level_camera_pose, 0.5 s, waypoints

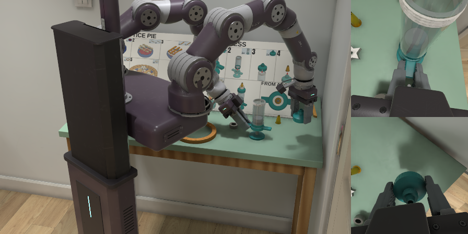R 435 778 1453, 5 100 3, 49 0 -87, 54. L 248 838 1502, 63 74 -25, -37 0 -93, 17. Base. Camera 1679, -1 47 88, 100 2 0
R609695613505600503549500413054 L562709626563574475463500407017 B500500500

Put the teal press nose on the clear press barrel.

R599679616509599506599491505049 L562710626562574475463500407000
